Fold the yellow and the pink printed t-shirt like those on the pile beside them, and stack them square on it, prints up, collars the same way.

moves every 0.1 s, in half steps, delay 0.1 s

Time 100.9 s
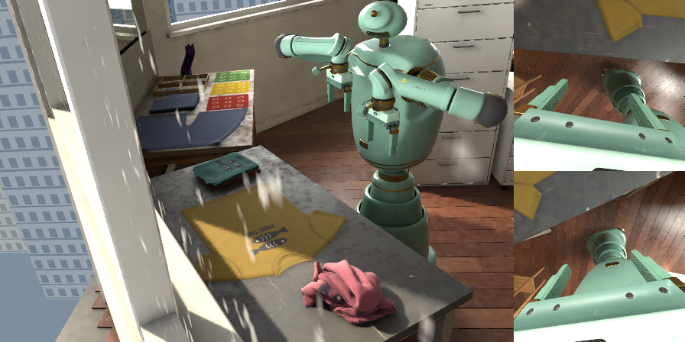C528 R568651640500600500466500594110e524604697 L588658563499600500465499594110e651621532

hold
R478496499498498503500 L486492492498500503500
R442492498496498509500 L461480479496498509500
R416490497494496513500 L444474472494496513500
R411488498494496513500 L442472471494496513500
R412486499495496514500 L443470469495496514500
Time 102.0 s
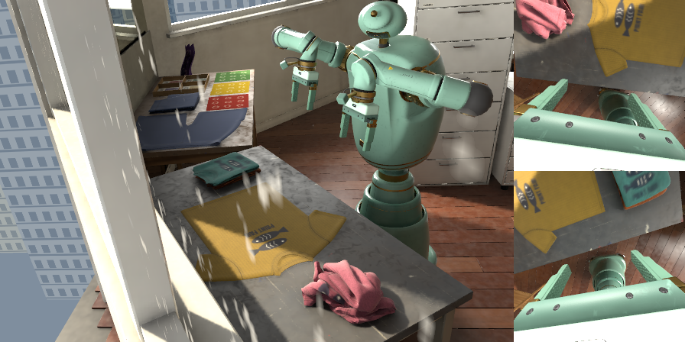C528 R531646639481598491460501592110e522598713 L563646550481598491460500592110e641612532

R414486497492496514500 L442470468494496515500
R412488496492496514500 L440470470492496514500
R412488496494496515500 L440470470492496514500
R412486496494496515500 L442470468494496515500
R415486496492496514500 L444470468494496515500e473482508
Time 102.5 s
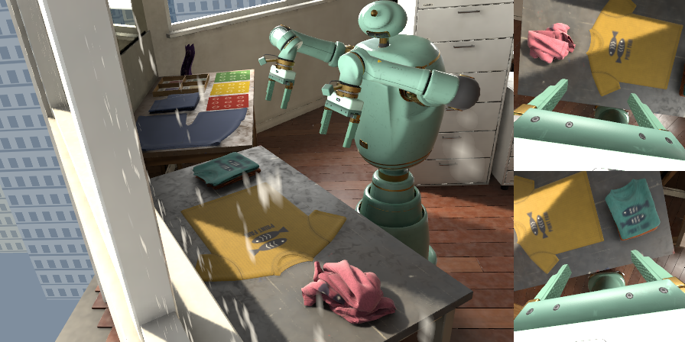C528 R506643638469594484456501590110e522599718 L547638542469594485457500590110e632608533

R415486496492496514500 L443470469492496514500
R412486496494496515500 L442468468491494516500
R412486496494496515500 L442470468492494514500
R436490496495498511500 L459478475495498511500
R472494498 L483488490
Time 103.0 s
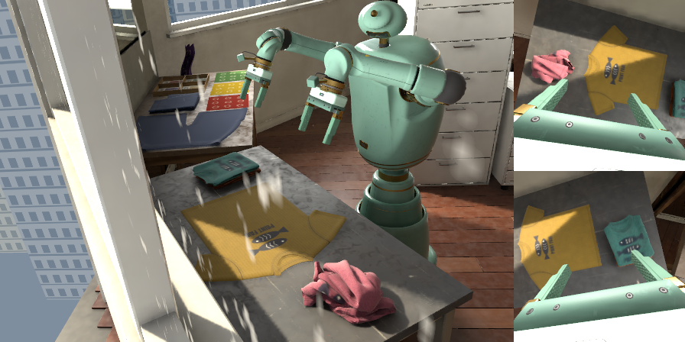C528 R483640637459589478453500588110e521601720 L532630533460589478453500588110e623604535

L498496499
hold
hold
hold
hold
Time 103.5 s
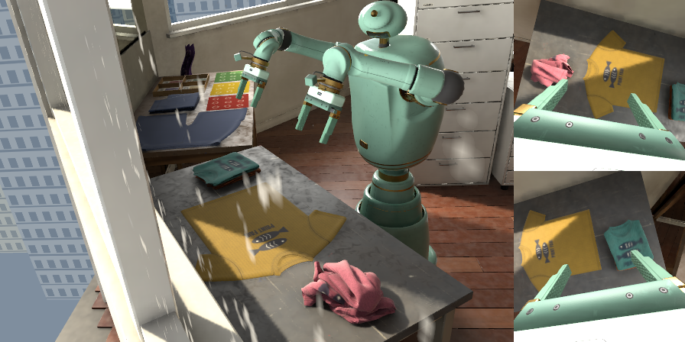C528 R481640637458588478453500588110e521601719 L531630532458588478453500588110e622604535

B502501501
B504503502
B507506503
B510508505
B513509506
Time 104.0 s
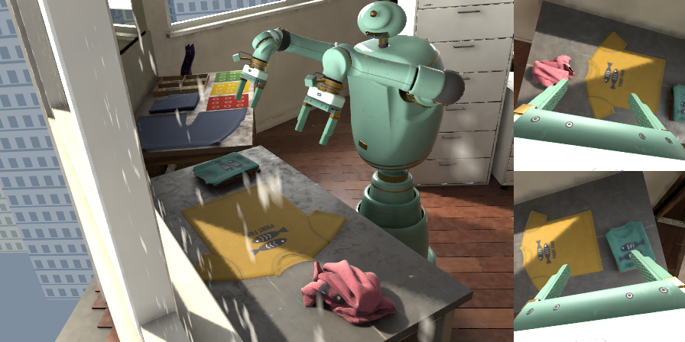C528 R480640633458588477452500588110e519601717 L530630529458588477452500588110e622604534

B515511507
B517513509
B520515510
B522516510
B522517511
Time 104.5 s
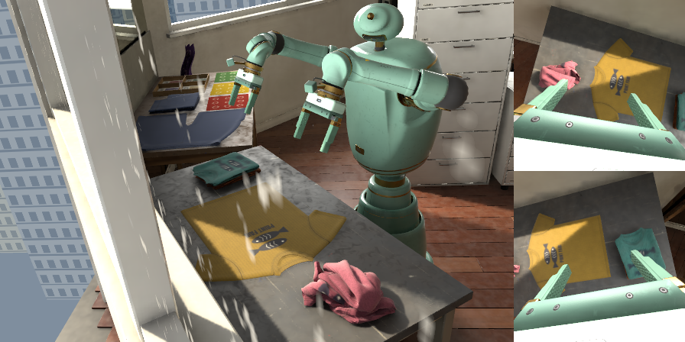C528 R475640619459588476449500586110e512601705 L529630516459588476450500586110e620604524

B523517511
B524518511
B525519512
B524518512
B524518512
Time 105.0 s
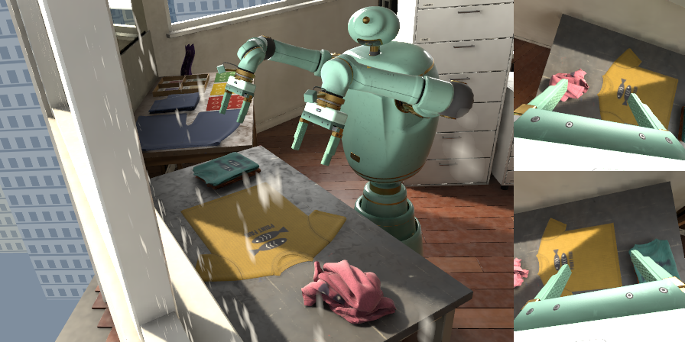C528 R469640598460588474446500584110e502601686 L527630498460588474446500584110e618604510

R502498504 B523517511
B522516510
B520515510
B518514509
B516512508
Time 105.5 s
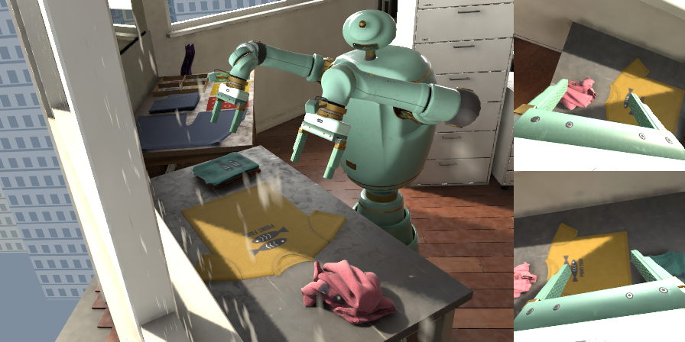C528 R464640580461588473442500582110e494601668 L526630482461588473443500582110e616604497

B514511507
B512509506
B509506504
B506504503
hold
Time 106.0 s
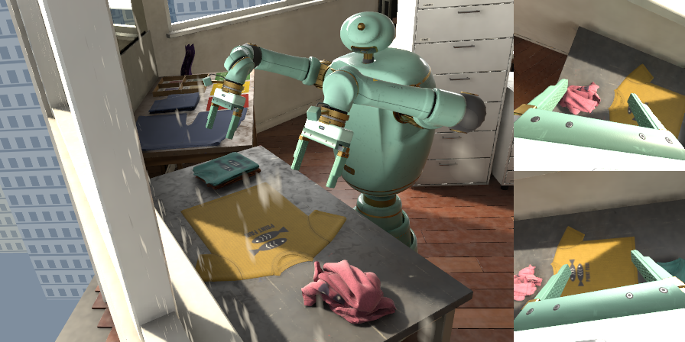C528 R462640569462588472441500581110e489601657 L525630473462588472441500581110e616604490

hold
hold
hold
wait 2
R503500500498500499500
R507502497496500495500
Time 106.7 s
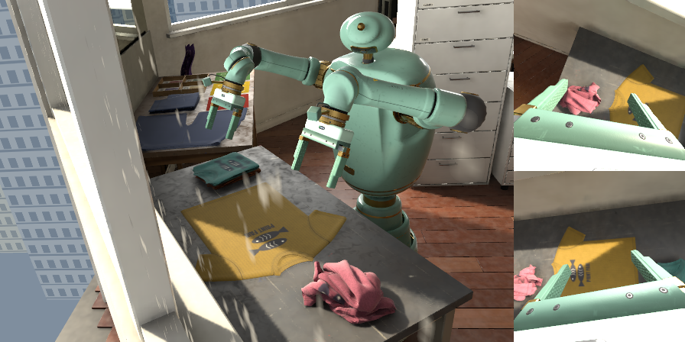C528 R462640569462588472441500580110e489601656 L526630473462588472441500581110e616604489

R513504495494500491500e499500504
R520506489491500489500e500496503
R525506486489500485500e499500504
R532508483485500480500e497504508
R538508481481502474500e496506509
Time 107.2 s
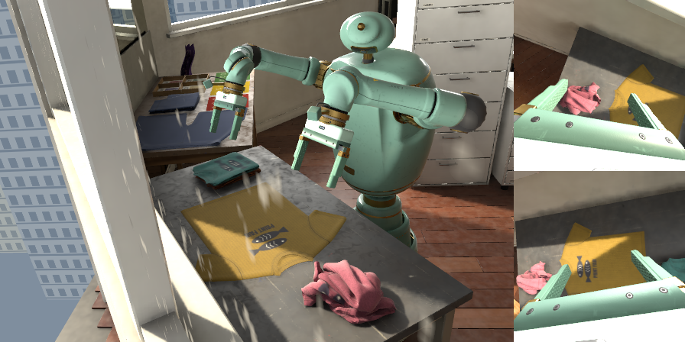C528 R466641566470589466441510580110e488601657 L526630473462588472441500581110e616604489

R543508477480504469500e497506508
R550504474478504465500e497504510
R554496472475508460500e496508517
R557488472472510453500e495508514
R561482470471514448500e496508517
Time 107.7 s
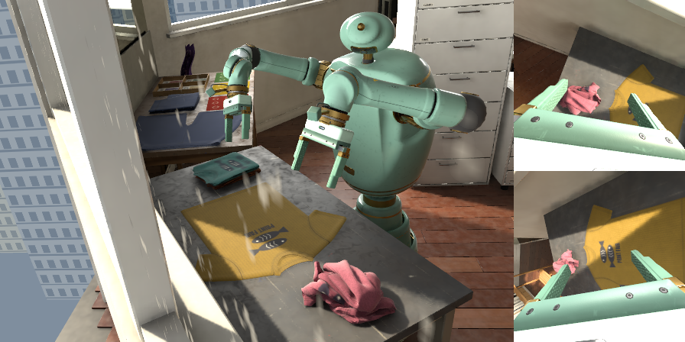C528 R478643560494586450453542578110e488603660 L526630472462588472441500581110e616604489

R559474468470518442500e496510517
R554464469469522436500e494514518
R546454469468526431500e496516519
R535442471469530426500e495512521 Le502498501
R520436475471534420500e495512521 Le500502500
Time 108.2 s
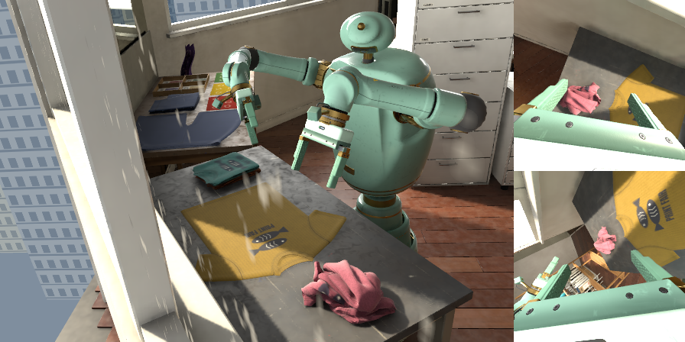C528 R492635551524563426501576565110e486605664 L526630473462588472441500581110e616603489

R503434478474538415500e494516523
R481434482475540411500e494516523
R464438489477544408500e495514521
R443450494481548406500e495516524
R424464503484552405500e497514522
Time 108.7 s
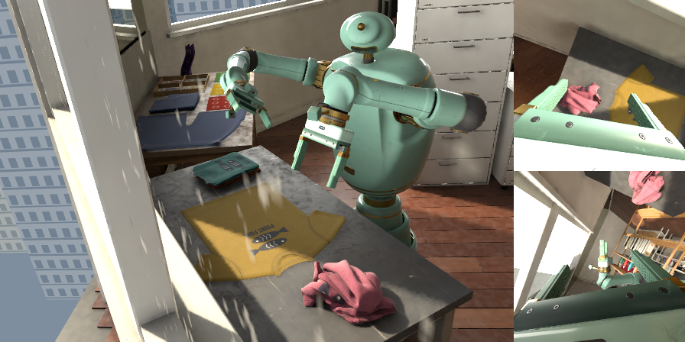C528 R491619545525521406576556533110e485608669 L526630473462588472441500581110e616604489

R410486512488554403500
R402506521491554403500
R396530532493556402500e497520522
R398552543497560404500e497520525
R407578554501560405500
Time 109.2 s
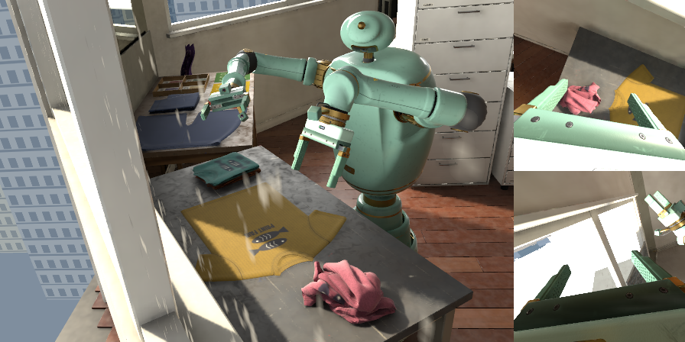C528 R467617549485505401595473484110e485611675 L526630473462588472441500581110e616603489

R423590563505560410500
R442604572509560415500
R459614581512558418500e502508518
R480618587516556423500e501514520
R500616590519554428500e502508518
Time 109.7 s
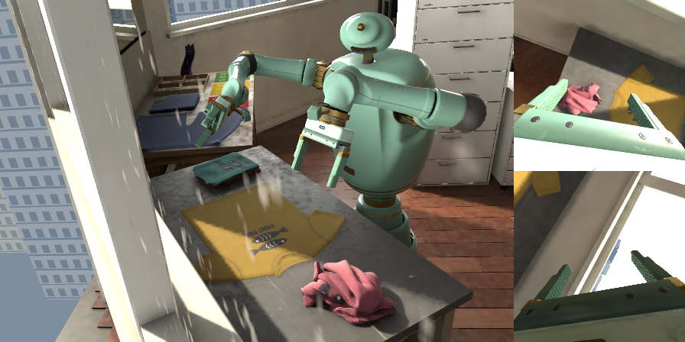C528 R448642567450538422525420445110e485614681 L526630473462588472441500581110e616604489

R516612592523550433500e501510516
R530598590525546437500e502504514
R544590590526544443500e502504511
R552576586527540448500e502504511
R557566582526534453500e502506511
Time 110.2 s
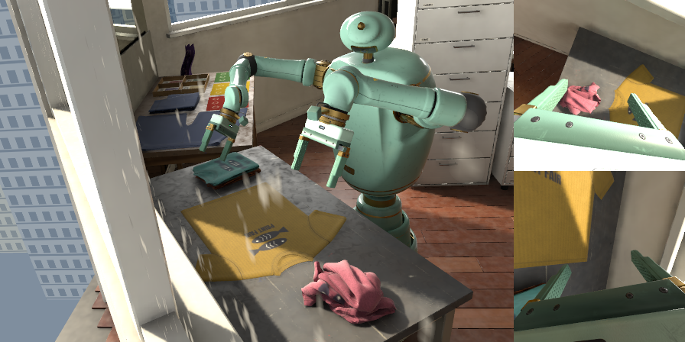C528 R453670591458579456452439437110e485617686 L526630473462588472441500581110e616603489

R557552575527528458500e502504511
R556542569527526463500e501504508
R555532561523522467500e501506506
R551524553521518471500e501506506
R542516545519514477500e501504506
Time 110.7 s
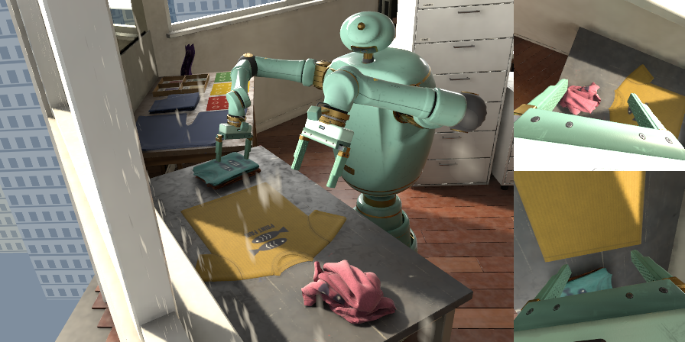C528 R468684610483597485420477445110e486619690 L526630473462588472441500581110e616604489

R535510537516510482500e500504503
R530508531513508485500e500502503
R521504522511506488500
R514500512506504492500
R507500505
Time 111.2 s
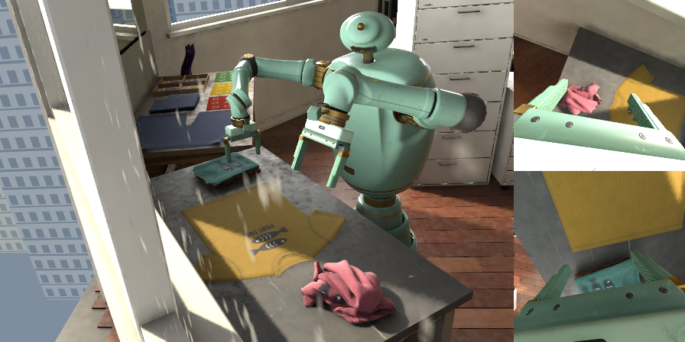C528 R477687620499600499412498452110e486619691 L526630473462588472441500581110e616604489

hold
hold
R502500501500500500495 L500502503500502500495
R502506501 L503522517499514494500
R500512500500500500495 L502546531499528492494
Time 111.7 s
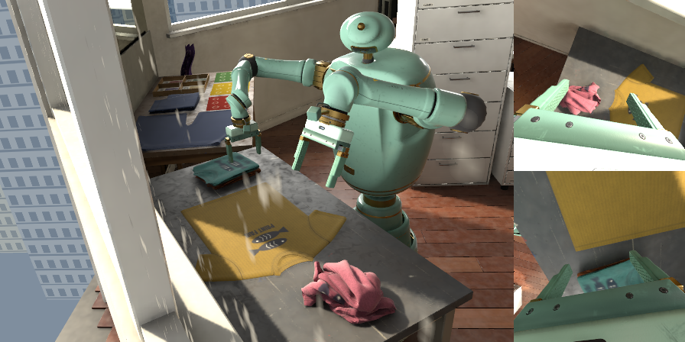C528 R478687620500600500412500453105e486619691 L526631473461588472442500582105e616604489

R500516500 L502556538498534489500
R502516501500500500495 L502558538498534489495
R502516501 L504556540498534489500
R500514500500500500495 L505556538498534489495
R500516500 L505556538498534489500
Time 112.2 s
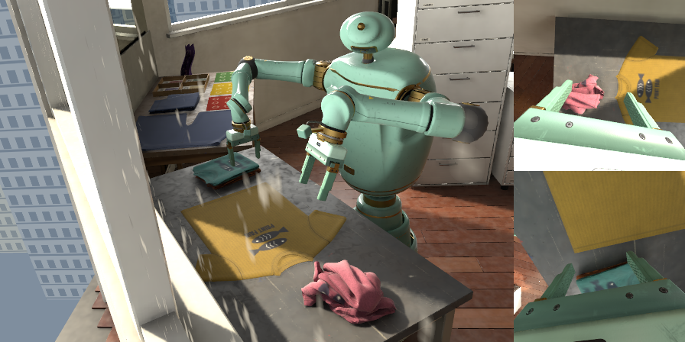C528 R478692620500600500412500453090e486621691 L526646483464591481470508595090e617609487

R500516500502500501495 L503556537498534489495
R500516500 L502556538498534489500
R502514501500500500496 L504556540498534489495
R502516501 L505556538499534487500
R500516500499500502495 L505556538499534487496
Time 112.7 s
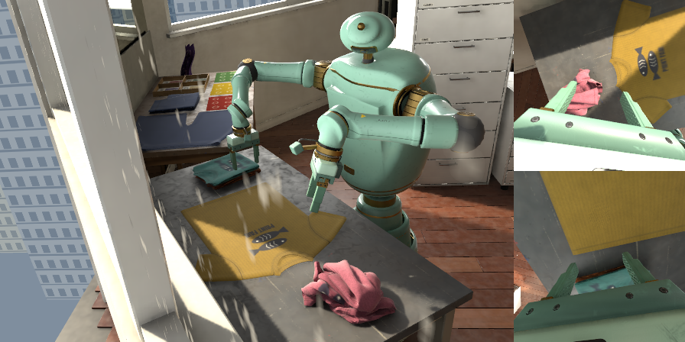C528 R478696620500600501412501452081e486624690 L527662493469595490503511599080e615615486

R500516500 L503556537500534490500
R502516501500500500495 L503556537500534490495
R502516501 L505556538498534489500e480508501
R500514500500500500495 L506554536498534489495e480510501
R500514500 L506554536497534490500
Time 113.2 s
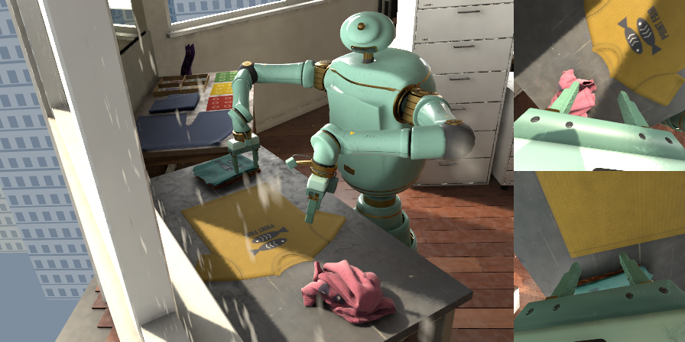C528 R478701620500600500412500452066e485626690 L528677503477597497536511593066e610619486

R502516501500500500495 L506556536498534489495
R502516501 L505554535498532489500
R502516501500500500495 L505554535498532489495
R500516500 L505556535498534489500
R500516500500500500495 L505556535498534489495
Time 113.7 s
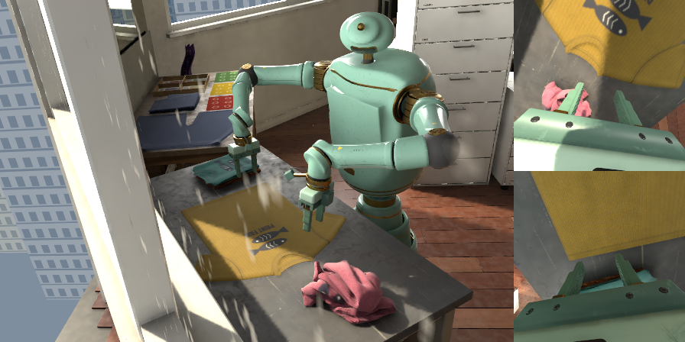C528 R478706620500600501412500452056e485629689 L529693513488599500564508577056e603624486

R502516501 L505554535498534489500
R502514501500500500495 L506554536497534490495
R500514500 L506556536497534490500
R500514500 L504552532500530490500
R502510501 L503530520499520494500
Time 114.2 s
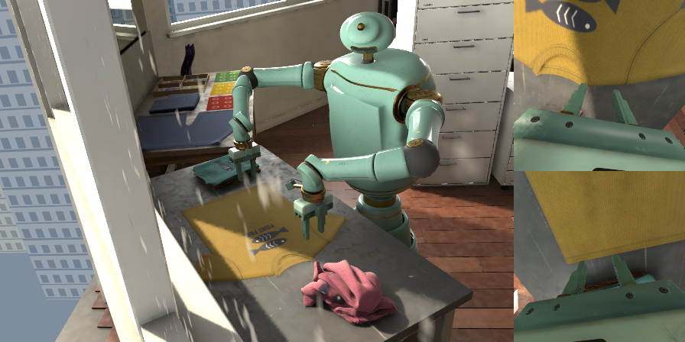C528 R478710620500600501412501452046e485631688 L530708522498600500585501552046e593631489

L503508507
R502498501
hold
hold
hold
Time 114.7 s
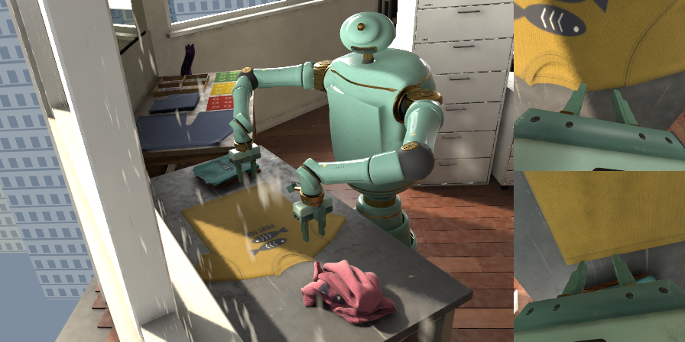C528 R478711620500600501412500452046e485632688 L530711524500600500588500547046e590634490

R500518500 L502516501
R499538502 L502532501
R500546503 L500540500
R499542502 L500536500
R500524500 L502522501
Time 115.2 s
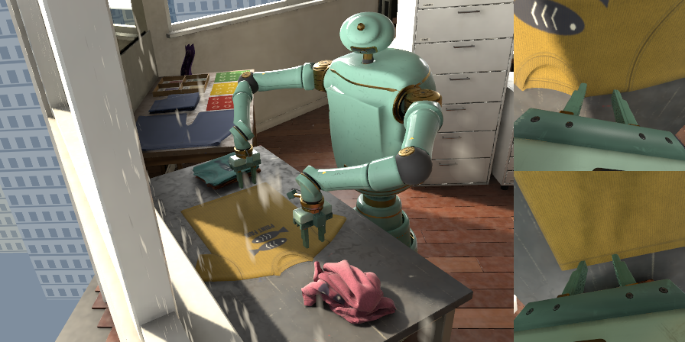C528 R477719621500600501412501452046e485636688 L530718524500600500588500547046e590637491

R502508501
R502498501499500502500
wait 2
R500500500
hold
R500502500 L500502500
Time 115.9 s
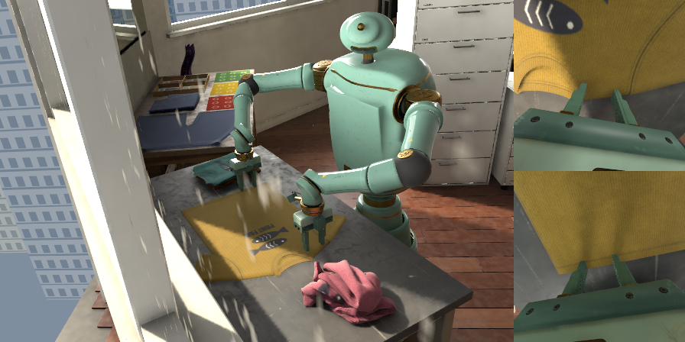C528 R477721621500600500412500452046e485638687 L530719524500600500588500547046e589639491

R500504500 L500506500
R502504501 L502506501
R502502501
hold
hold
R501504498 L500502500
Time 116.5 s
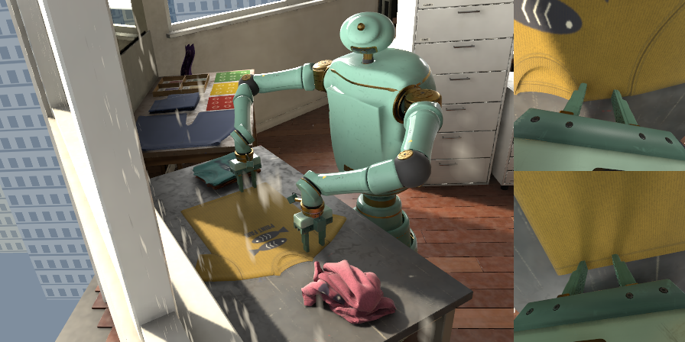C528 R477722621500600500412500452046e485638687 L530721524500600500588500547046e589639491

R501506498 L500506500
R502504501
hold
L502500501
hold
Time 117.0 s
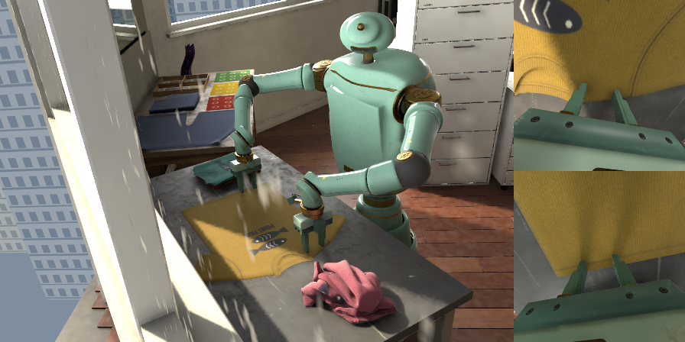C528 R478723621500600500412500452046e485639687 L530721524500600500588500547046e589640491

R500500500
R500504500 L500502500
R500506500 L502506501
hold
hold
R500502500500500500490 L500504500501500498490
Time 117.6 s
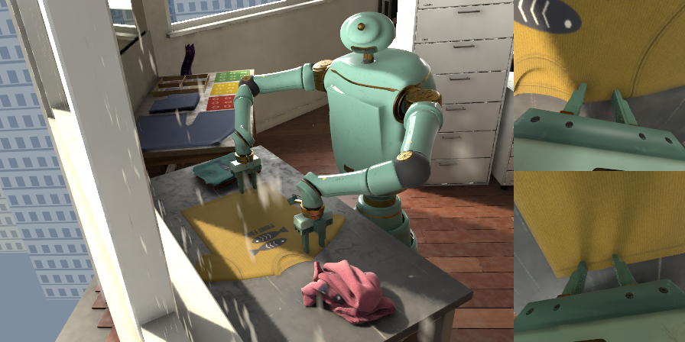C528 R478723621500600500412500452046e485639687 L530722524499600500588501547046e589640491

R500502500500500500490 L500504500501500498490
R500502500500500500490
R500502500500500500504 L502504501500500500504
hold
hold
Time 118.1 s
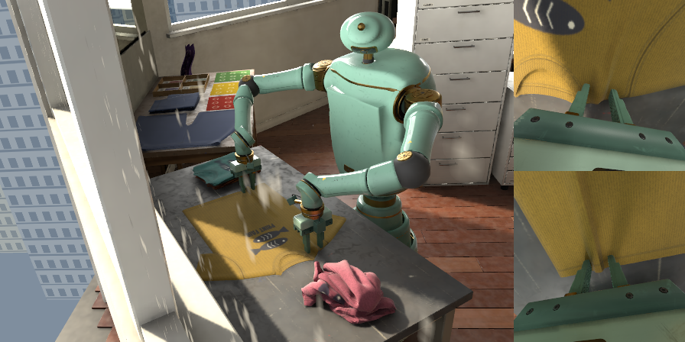C528 R477723621500600500412500452039e485639687 L530722524499600500588501548038e589640491

R502502501500500500492 L503504500501500498491
hold
hold
L502504501498500499503
R499502502501500498495 L502504501498500499496
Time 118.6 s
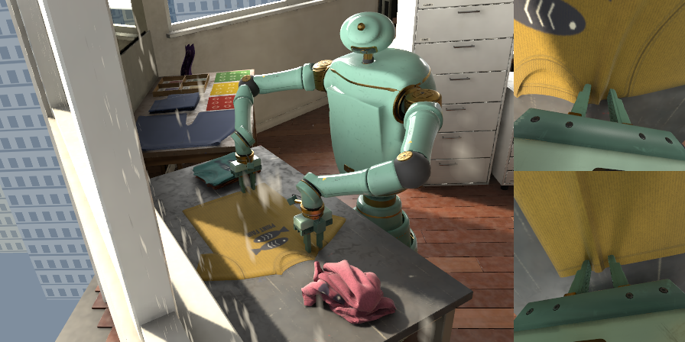C528 R478723621499600500412500452032e485639687 L530722524499600500588500548031e589640491

hold
L501502498
L501502498501500498492
hold
L502502501500500500500
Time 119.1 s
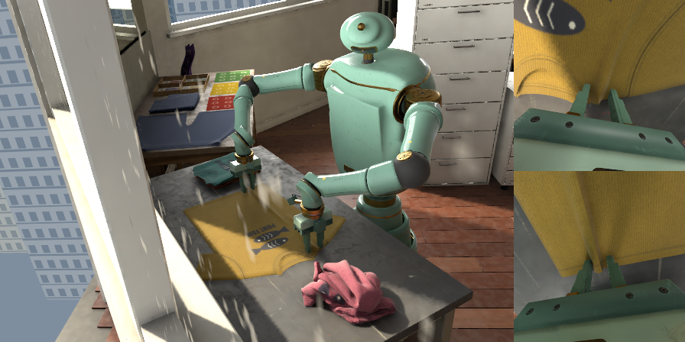C528 R478723621500600501412500452027e485639687 L530722524500600500588500548027e589640491

hold
R499502502500500500494 L502504501500500500495
hold
hold
R502502501
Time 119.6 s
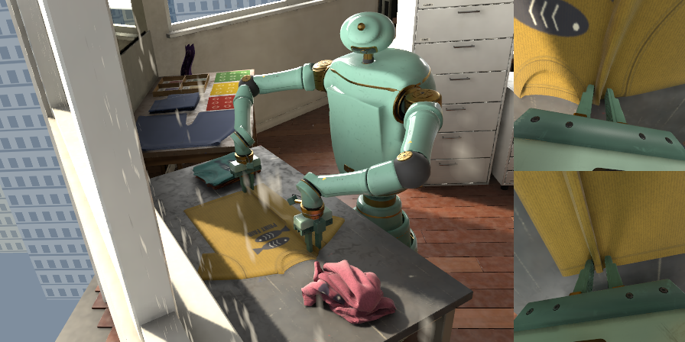C528 R477723621500600500412500452022e485639687 L530722524499600500588501548021e589640491

R502502501500500500494 L501502498501500498493
hold
hold
hold
R499502502500502500494 L502502501498500499495
